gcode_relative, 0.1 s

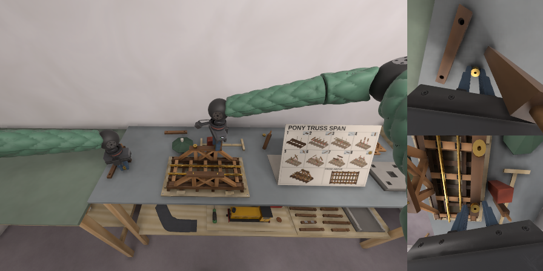R 679 -43 1028, 0 0 -100, 96 29 0, 32. L 632 433 894, 0 0 -100, 27 -96 0, 18. Base. Head 1 43. Camera 147 6 1597, 73 2 -69, 3 -100 0

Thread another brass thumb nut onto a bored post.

T1 G91 G1 X-0.1 Y-0.5 Z8.1
T2 G91 G1 X0.0 Y-0.1 Z6.8 A0.0 B0.0 C0.0 S0.0
